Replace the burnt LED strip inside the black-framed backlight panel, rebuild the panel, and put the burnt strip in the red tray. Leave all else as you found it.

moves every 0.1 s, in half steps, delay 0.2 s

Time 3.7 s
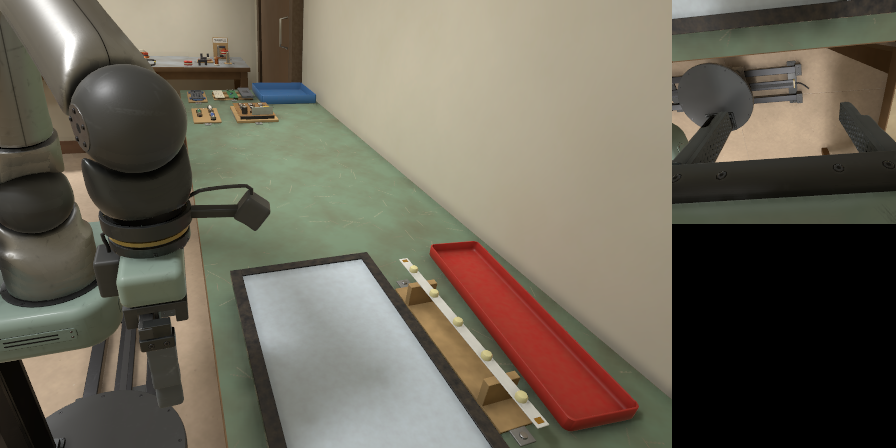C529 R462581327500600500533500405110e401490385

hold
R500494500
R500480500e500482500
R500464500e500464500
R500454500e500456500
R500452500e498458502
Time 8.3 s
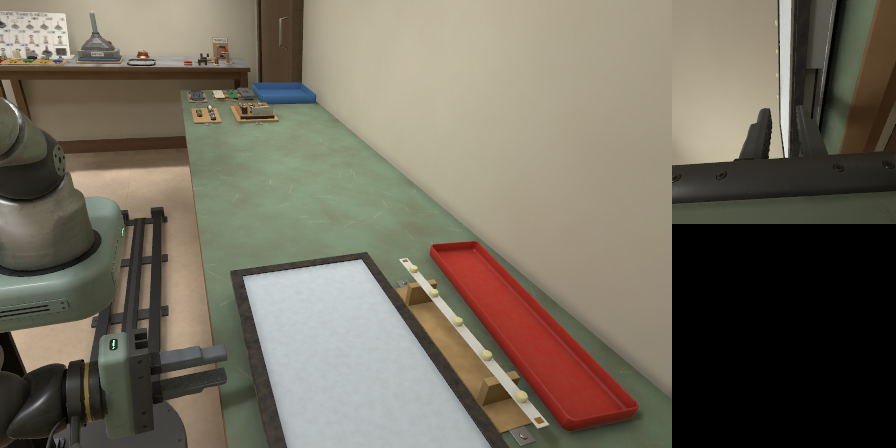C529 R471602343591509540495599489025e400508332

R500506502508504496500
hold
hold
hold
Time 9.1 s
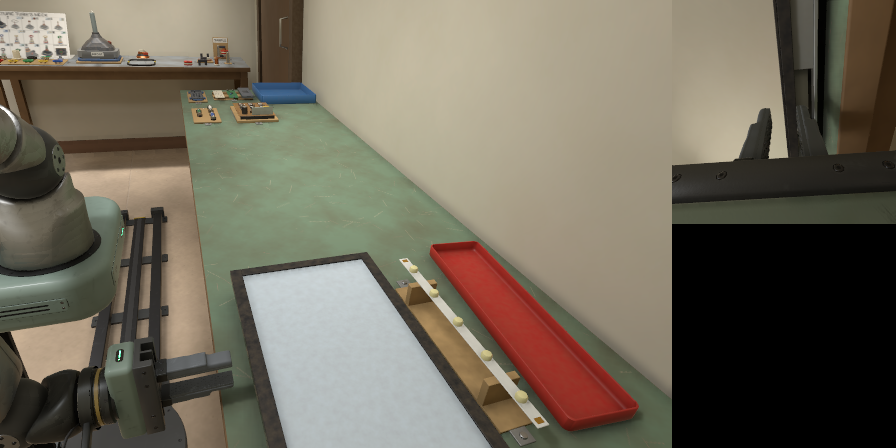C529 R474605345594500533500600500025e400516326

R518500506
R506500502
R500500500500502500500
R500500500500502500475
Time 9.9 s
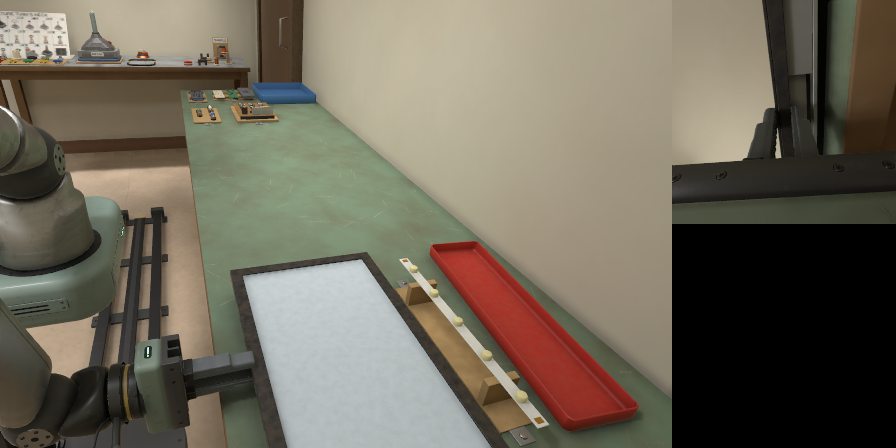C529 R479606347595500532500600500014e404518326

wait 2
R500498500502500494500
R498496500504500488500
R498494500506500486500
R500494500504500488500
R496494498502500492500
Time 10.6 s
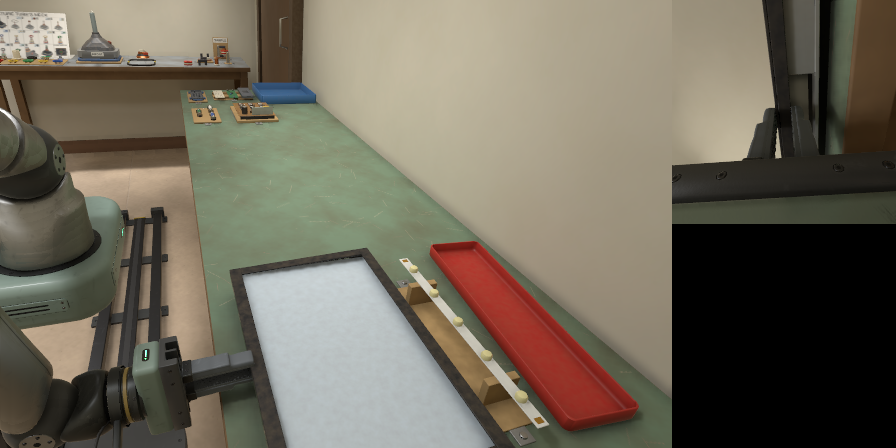C529 R479606347594494532506600502014e403520325

R490492496
R492480498500500504500
R496470500496500510500
R498468500496500512500
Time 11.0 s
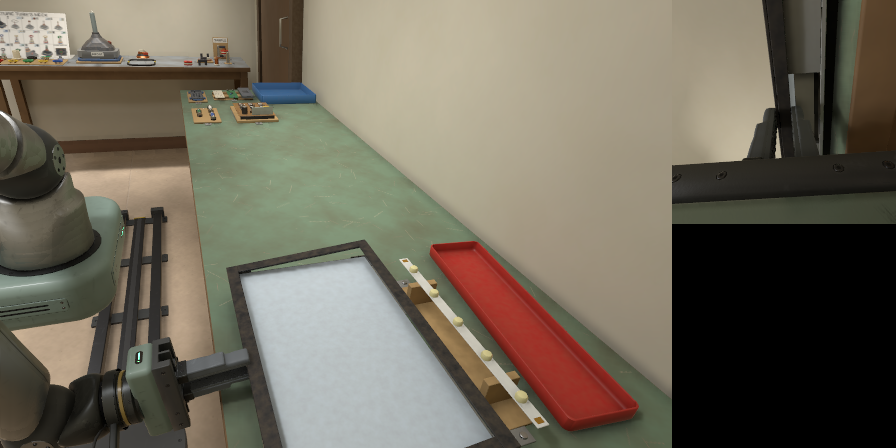C529 R478604346594490532510599503014e402522323

R498474498498500510500
R500484500
R500492500498498500500
hold
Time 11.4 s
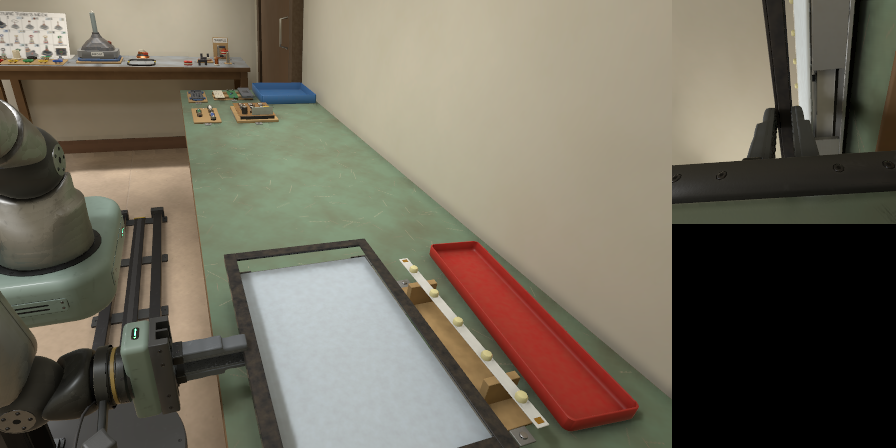C529 R477598346595500532500600500014e401511330

hold
hold
B500502500
B500510500
B500521500
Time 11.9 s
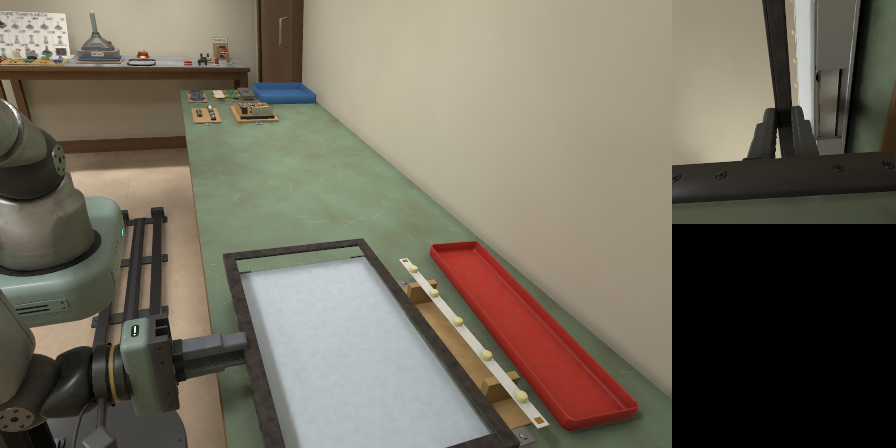C529 R477597346594500533500600500014e401510331

B500531500
B500540500
B500548500
B500555500
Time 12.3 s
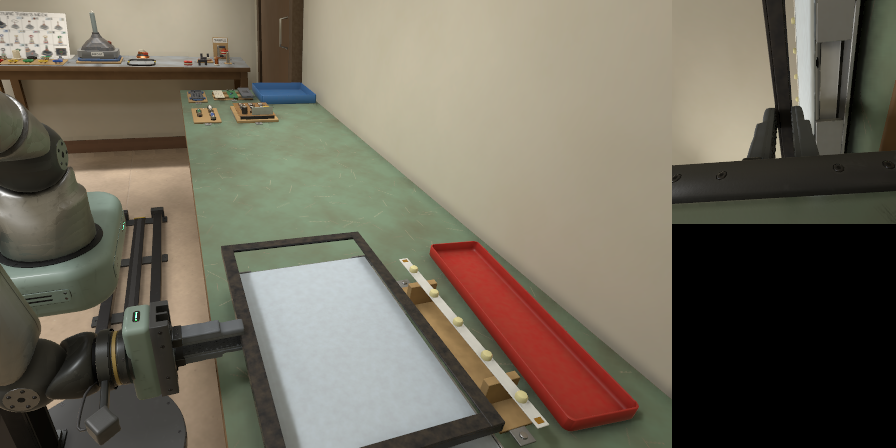C529 R474597354594500533500600500014e398510339

B500561500
B500564500
B500565500
B500564500
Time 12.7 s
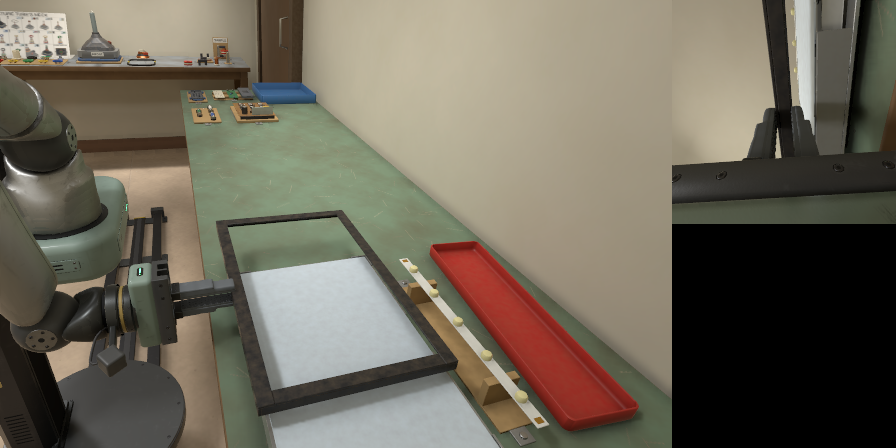C529 R468597373594500533500600500014e390510361

B500563501
B500560501
B500554500
B500547500
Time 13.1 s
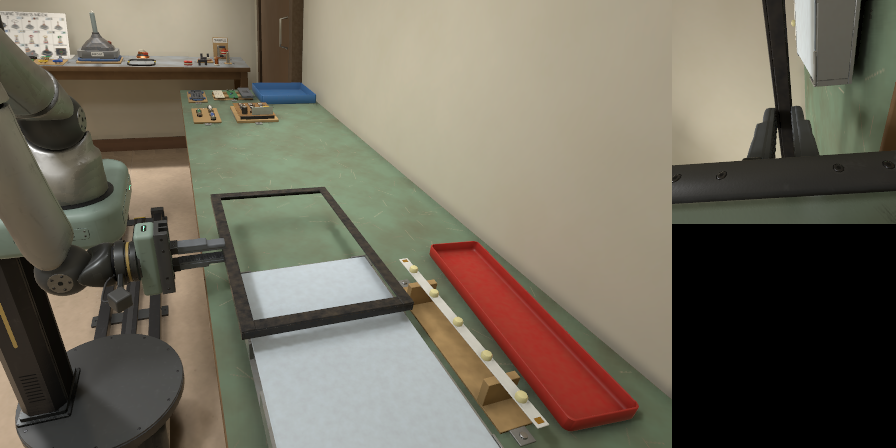C529 R458597400594500533500600500014e381510388

B500539500
B500530500
B500520500
B500509500
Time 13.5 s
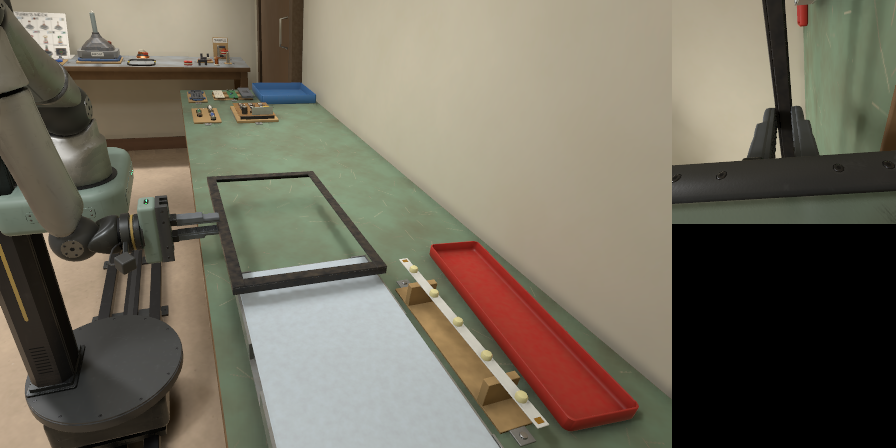C529 R451597423594500533500600500014e374510409

hold
hold
hold
hold
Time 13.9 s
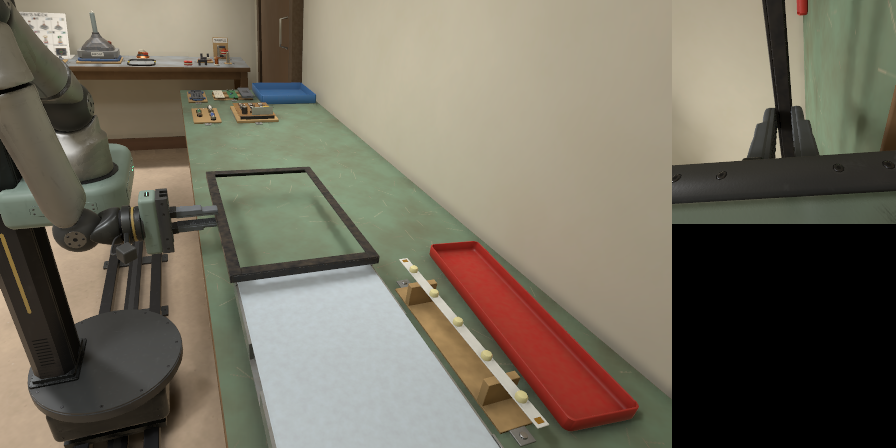C529 R448597429594500533500600500014e372510414

R478500522
R454500548
R438498562
R432504568
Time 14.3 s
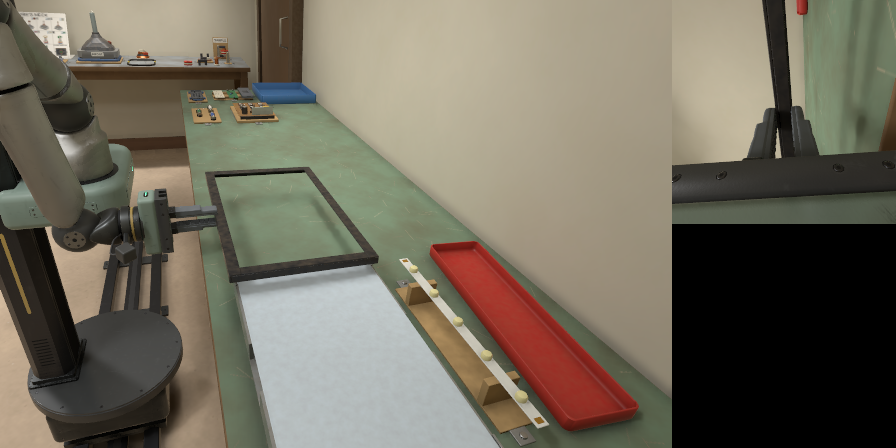C529 R447598431594500533500600500014e372509414

R440526560
R458550544
R478566524
R494568508500502500500
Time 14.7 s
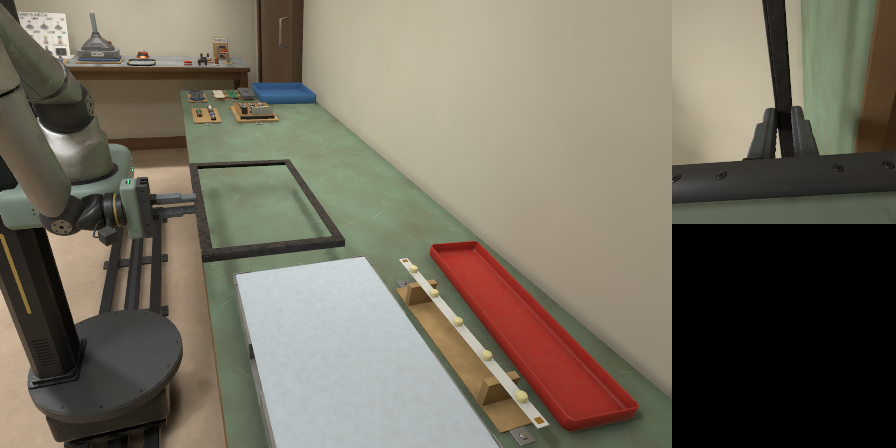C529 R433600445595500533500600499014e368511412

R500554500e502560470
R500536500e496540480
R500516500
R500506500500500500511
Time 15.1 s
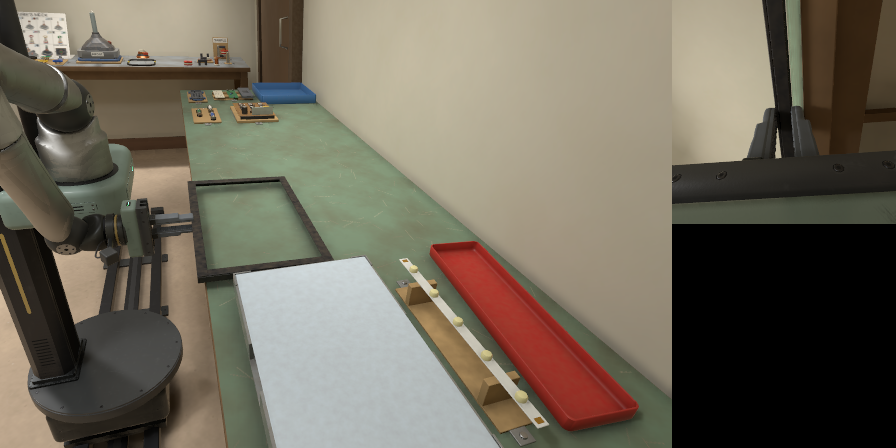C529 R430612448595500532500600499014e369527403

hold
hold
hold
hold
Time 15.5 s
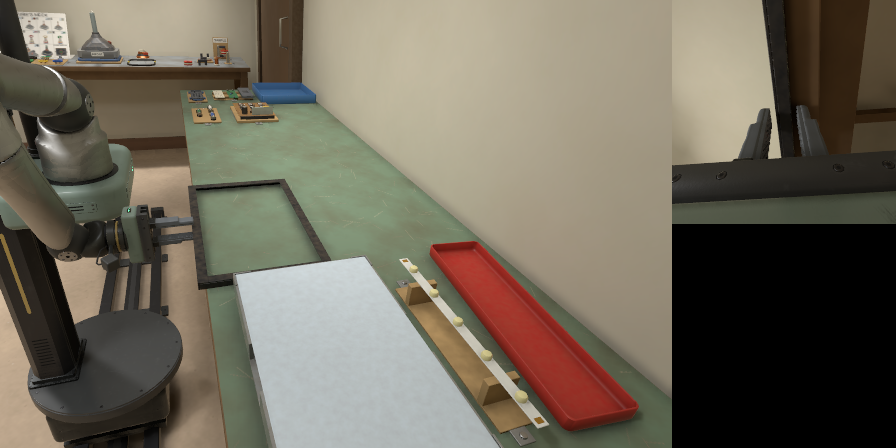C529 R430616448595499532501600500025e368530401

hold
hold
R482496486
R468488468
R486472446
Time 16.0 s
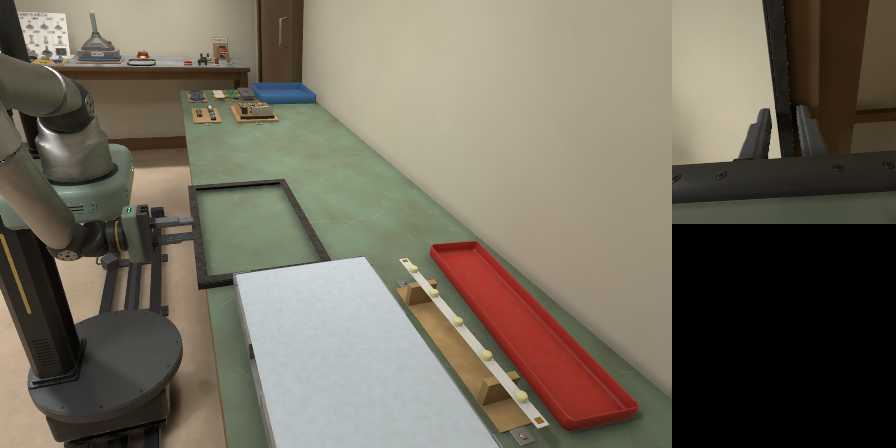C529 R430616448595499532501600500025e368530402

R520458428
R538458416
R542466412500500500489
R546478408
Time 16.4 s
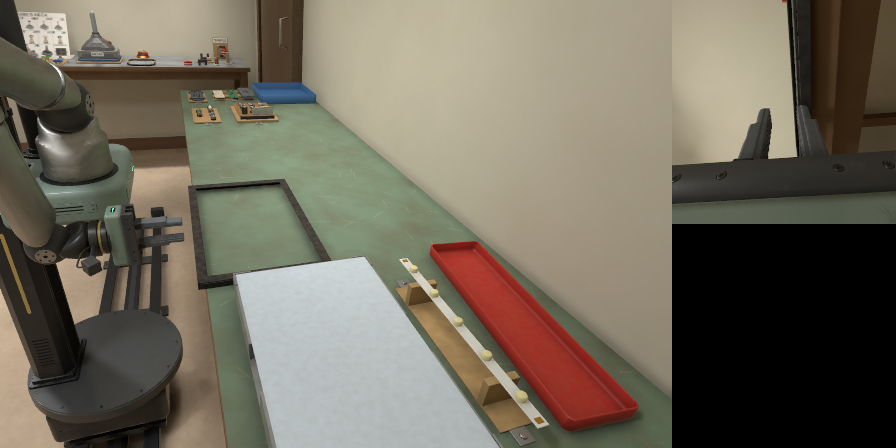C529 R428610436595500532500600500025e365521405

R550488406500500500500
R552494406
R550496406
R550498406
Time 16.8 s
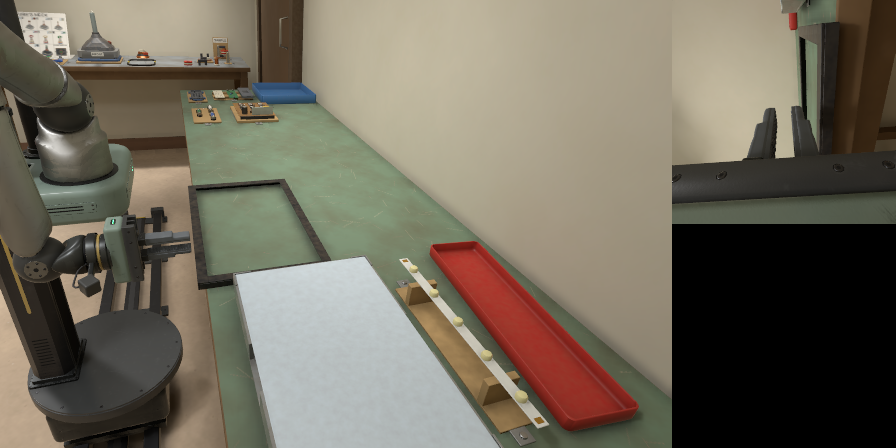C529 R440604414594500533500600500014e368516408

R550500406
R550500406
R548502406
R550502404
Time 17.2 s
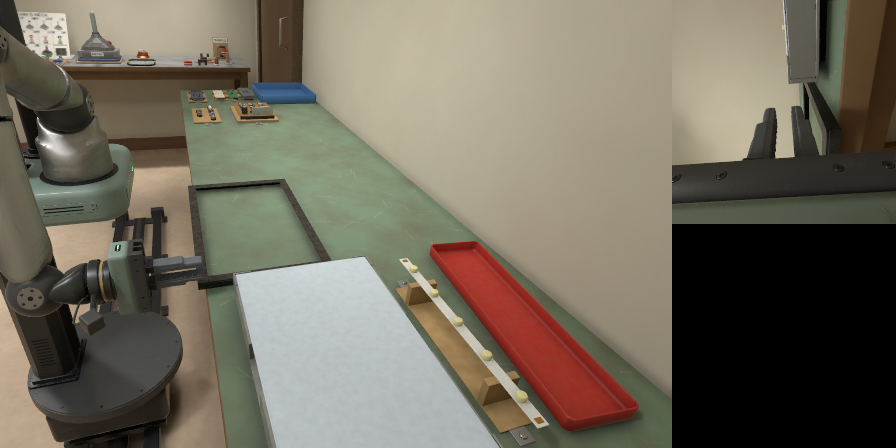C529 R451603393594500533500600500014e372521406

R548504404
R546504404
R548504404
R548506404
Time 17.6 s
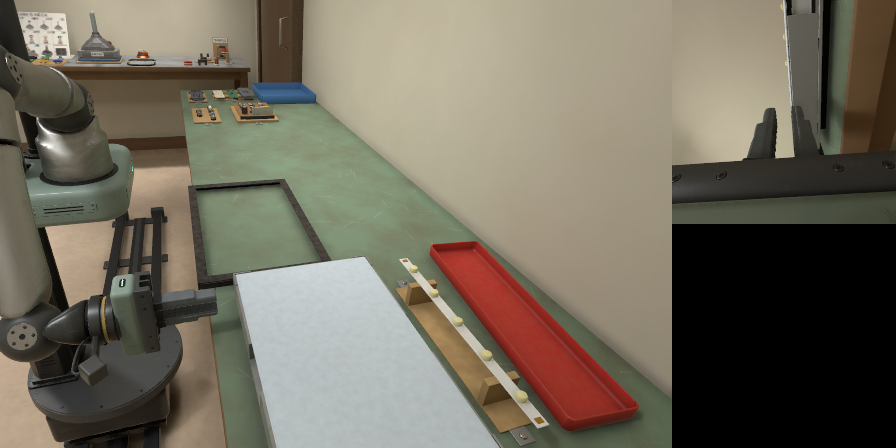C529 R462603372594500533500600500014e377532403

R544506406
R536506424
R526506446
R514504470
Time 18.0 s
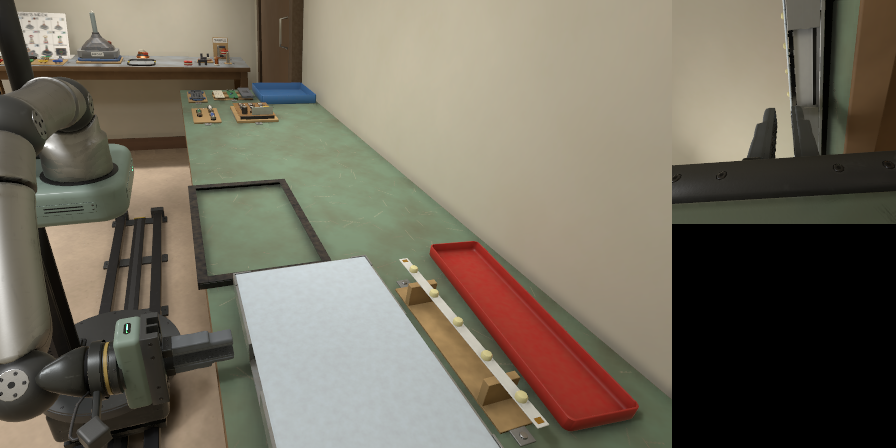C529 R472604351594500534500600500014e382551400

R506504486
hold
hold
hold
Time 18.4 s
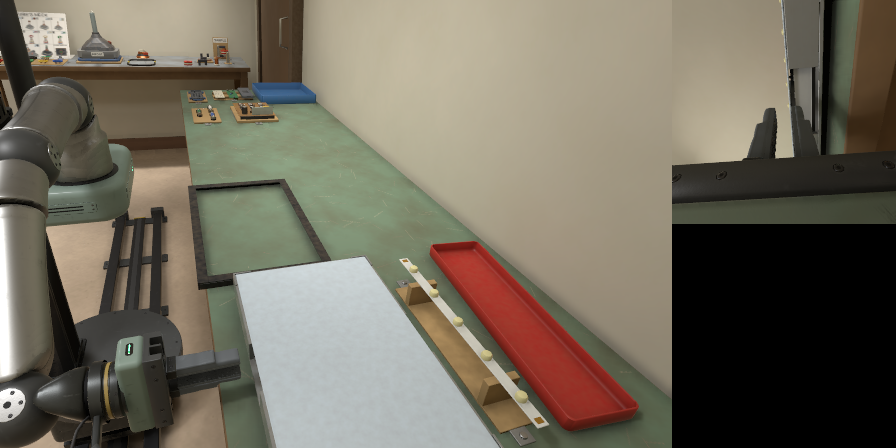C529 R475604346594500533500600500014e385563399

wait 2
R514504504
R526508508
R528508508
R520502506
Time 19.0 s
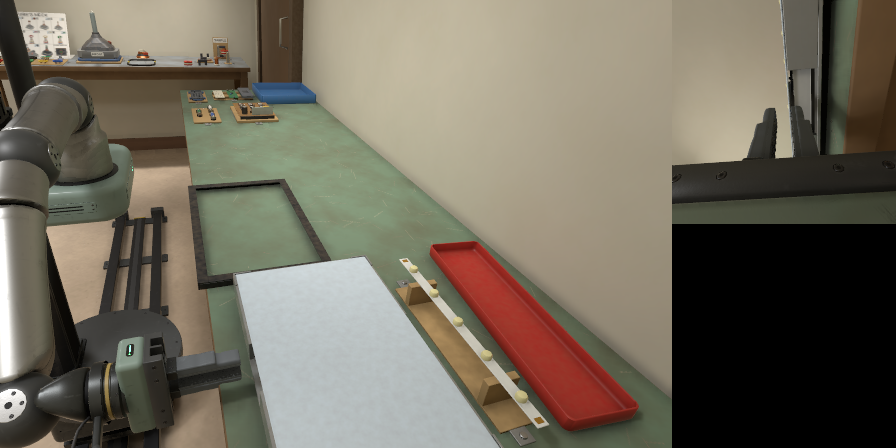C529 R476604346595500533500600500014e386564400

R512494504
R504488502
R500484500
R502484500
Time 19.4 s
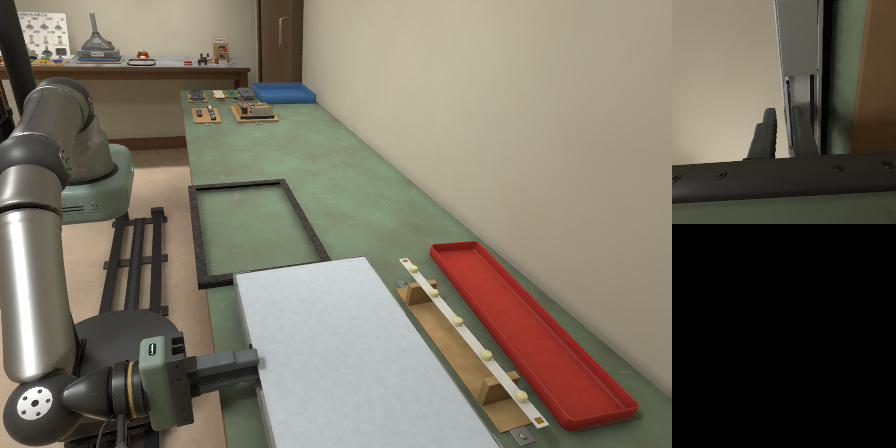C529 R480605347595500533500600500014e388565401

R512490504
R522496508
R518500506
hold
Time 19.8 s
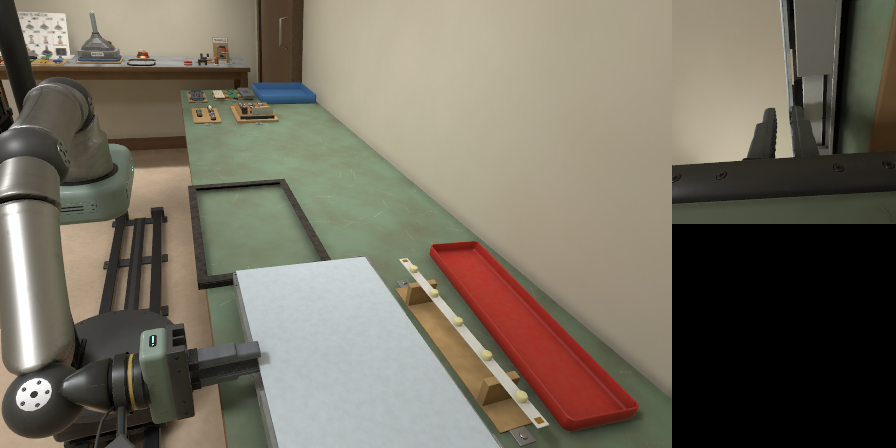C529 R481602348595500533500600500015e388563401

hold
R500500500500500500485
hold
hold
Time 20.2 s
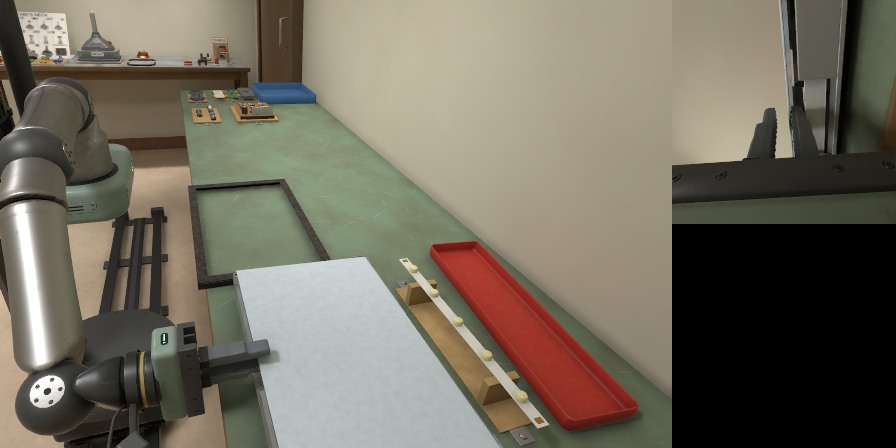C529 R484602348595500532500600500015e389563401

hold
hold
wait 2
R484488526
R468480554
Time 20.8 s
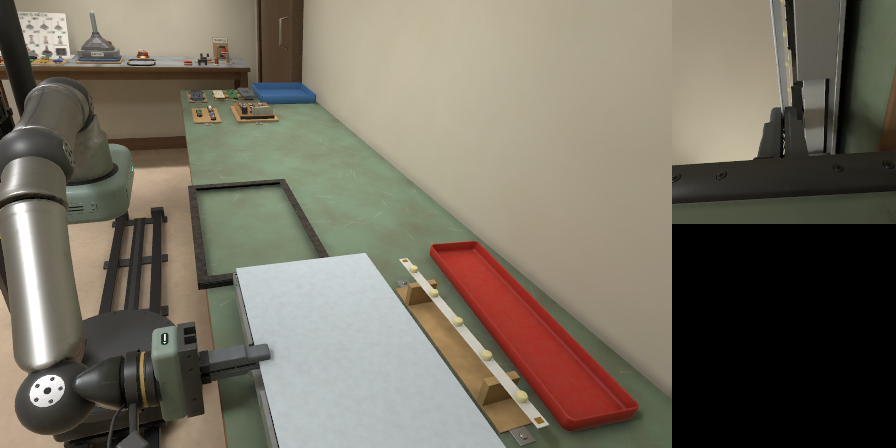C529 R484602348595501532499600500002e389563401

R456482576
R452498586
R450500592
R450500594e478430516
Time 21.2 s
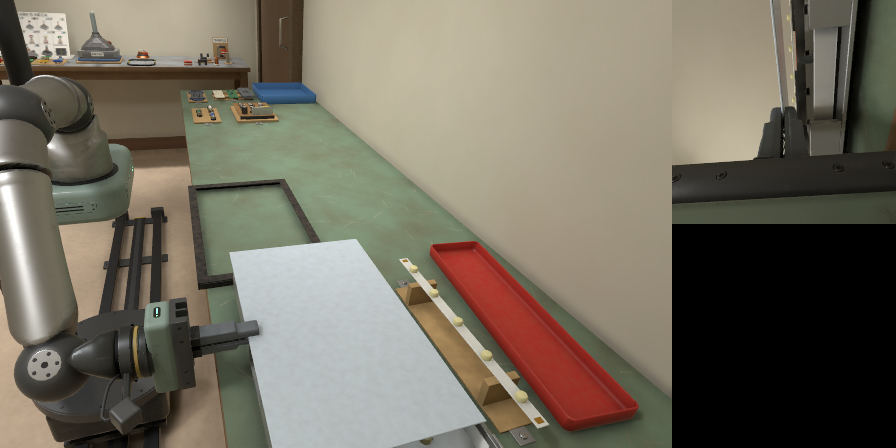C529 R478600358595501532500600499002e385545402

R450500594
R450500594
R450500594
R450500592
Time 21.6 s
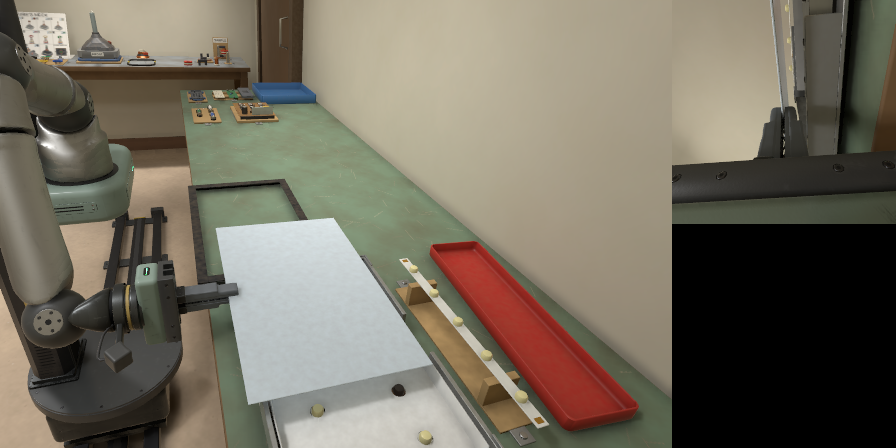C529 R468600376595501532500600499002e379528405

R450500592
R452500594
R450500594
R450502592
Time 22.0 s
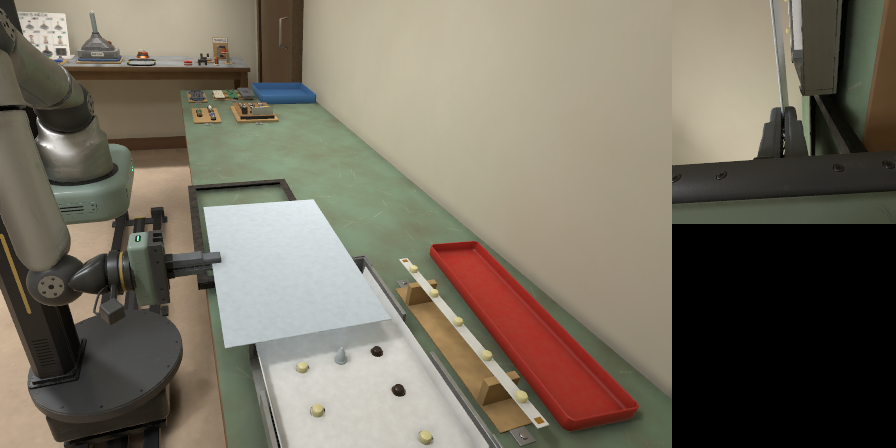C529 R456600399595501532499600499002e374518409

R450502592
R450500592
R450500592
R450502592
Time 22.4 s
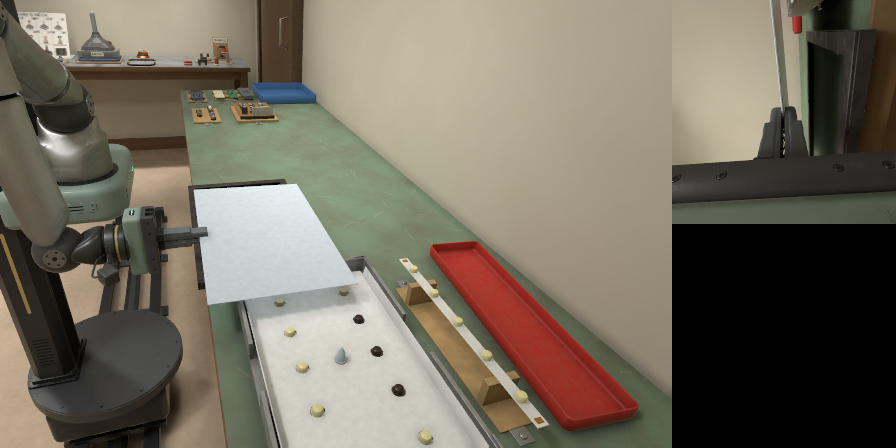C529 R445601420595501532499600499002e371512412

R450510590
R452520582e486532476
R460538552
R472552520
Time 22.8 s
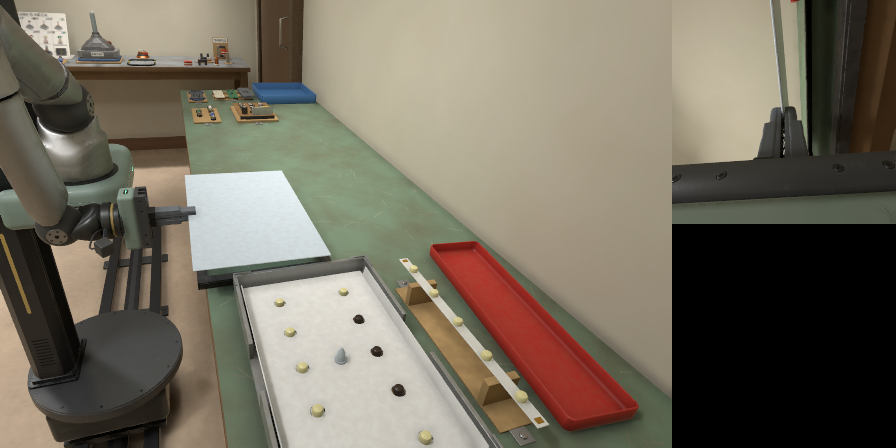C529 R434602440595501532500600499002e369512411

R486550506
R494534502
R498518500
R500506500500500500512
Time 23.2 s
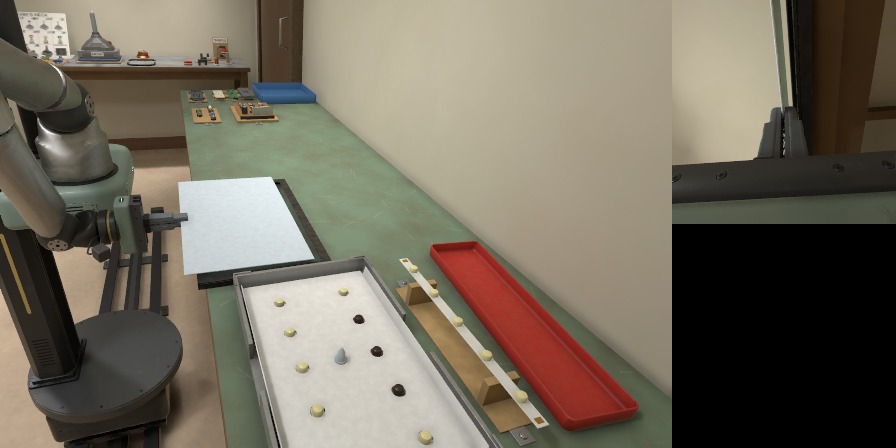C529 R428610447595500532500600500002e367524404

R500500500500500500500
R500500500
hold
hold
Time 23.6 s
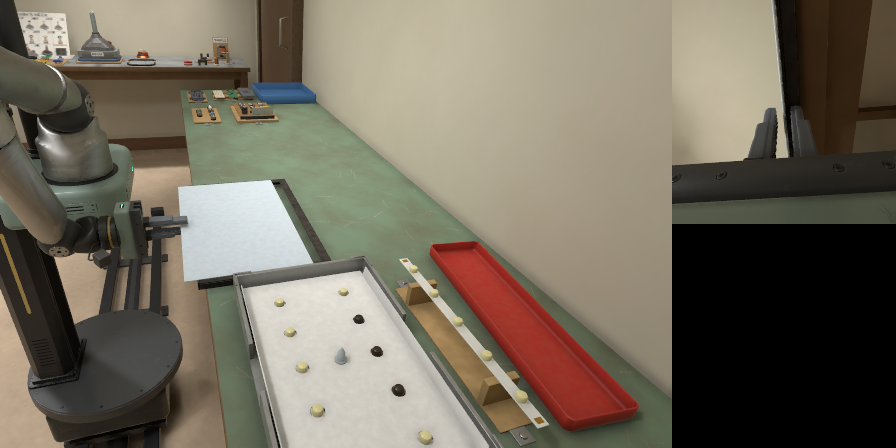C529 R427613447595500533500600500014e367526403

hold
R484500494
R470500490
R468500488
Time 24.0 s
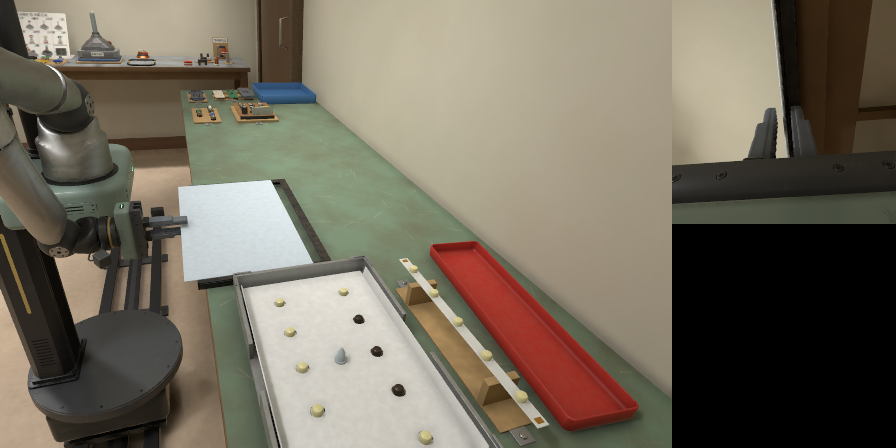C529 R427613447595500533500600500014e367527403

R476494488
R492470482
R510448474500500502512
R534444480496500510500
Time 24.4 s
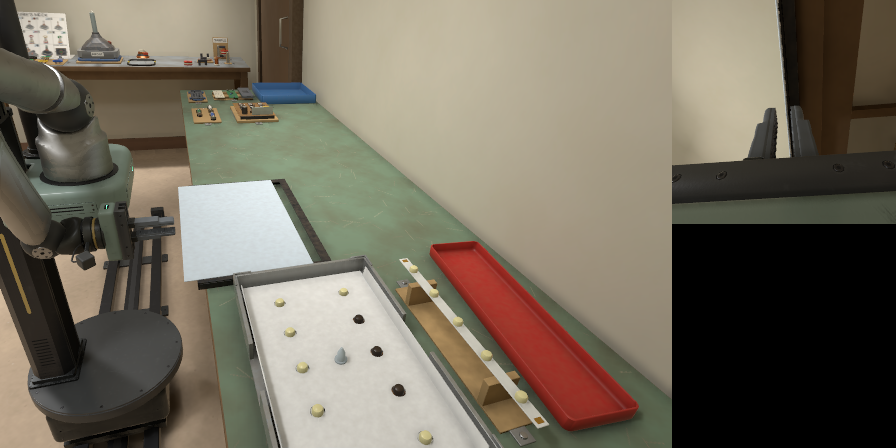C529 R421612444595500532500600500014e363525403

R554450488492500520500
R568460500490500528500
R574472508490500532500
R580482512488500534500
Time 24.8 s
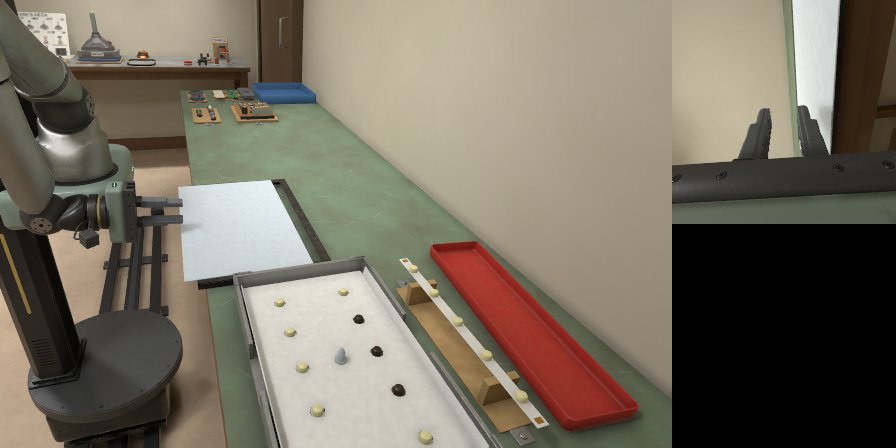C529 R430601440594512533489599496026e367506415

R578488514488500534500
R558496512488502534500
R538502510488502534500
R530504508488500534500
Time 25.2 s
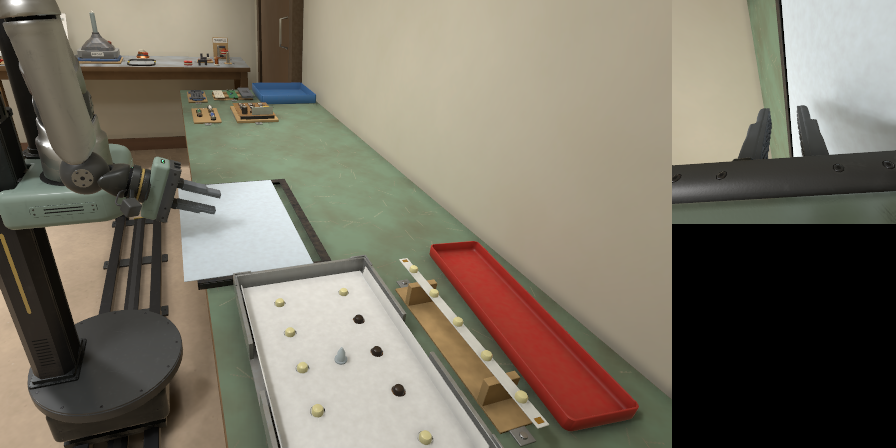C529 R447597443587538531464592487026e376489437

R530506508488500536500e500472554
R530506508488500536500
R528506508488500534500
R528508510488500534500
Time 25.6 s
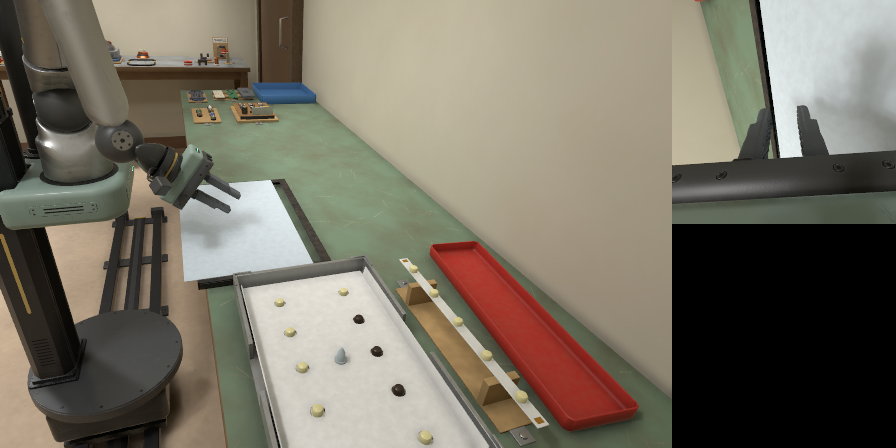C529 R454598445574563526441578480026e377481452

R528508510488500534500
R530508510488500534500
R530508510488500534500
R530506510488502534500
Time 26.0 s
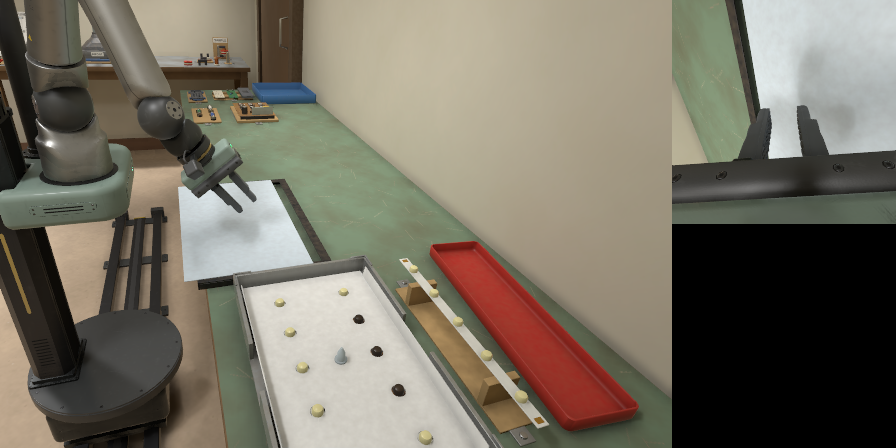C529 R460600447555582519423558473026e380479460

R528506510488502534500
R526508508488500536500
R526508508488500536500
R526506510488502534500
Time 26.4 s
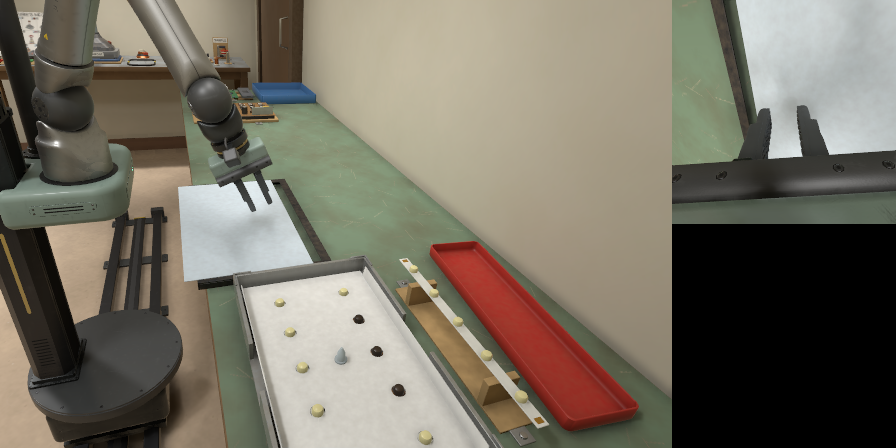C529 R467601449532594511411534469026e391480470

R524504510488502532500
R520502508490500528500
R516502504492500520500
R508502502496500510500
